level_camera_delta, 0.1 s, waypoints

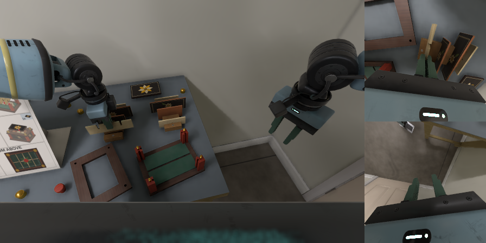R 264 385 280, -1 100 0, -62 0 78, 34. L -248 468 381, 0 100 -1, -22 0 97, 4. Base. Head 0 50. Camera 541, 0 77 64, 100 0 0

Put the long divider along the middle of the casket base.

R500499500500500500500 L520460490501501500496 B500499500 E501500
